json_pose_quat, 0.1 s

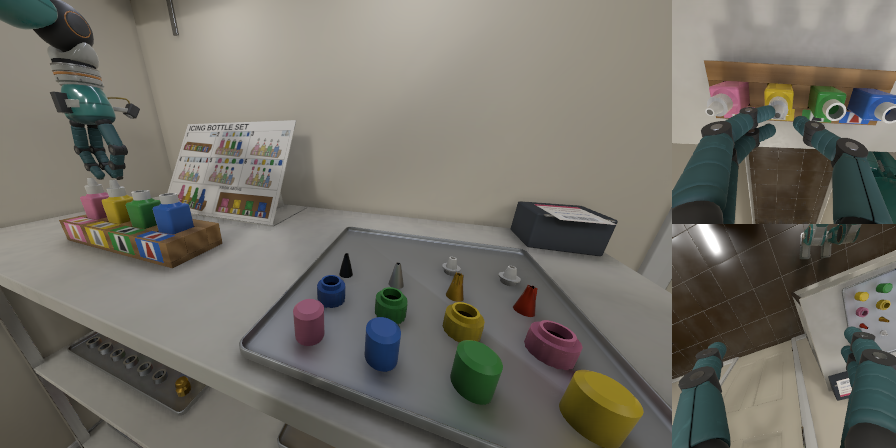R 398 -316 368, 1 0 -100, 0 100 0, 126, tips 0 -75 146, 12 74 147, -12 74 147. L 253 702 153, 0 0 -100, 31 -95 0, 19, tips 0 19 146, 12 -18 147, -12 -17 147. Base. Head 39 20. Camera 180 59 207, 73 59 -34, 63 -78 0
{"right": {"position": [0.398, -0.316, 0.368], "rotation": [0.003, 0.000, 1.000, -0.002], "gripper": 0.126, "thumb": [0.000, -0.075, 0.146], "index": [0.012, 0.074, 0.147], "middle": [-0.012, 0.074, 0.147]}, "left": {"position": [0.253, 0.702, 0.153], "rotation": [0.001, 0.987, 0.159, 0.000], "gripper": 0.019, "thumb": [0.000, 0.019, 0.146], "index": [0.012, -0.018, 0.147], "middle": [-0.012, -0.017, 0.147]}, "base": [0.000, 0.000, 0.000], "head": [0.680, 0.348]}

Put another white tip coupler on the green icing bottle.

{"right": {"position": [0.398, -0.317, 0.367]}, "left": {"position": [0.270, 0.666, 0.169], "rotation": [0.006, 0.987, 0.159, -0.003], "gripper": 0.017, "thumb": [0.000, 0.018, 0.146], "index": [0.012, -0.017, 0.147]}}
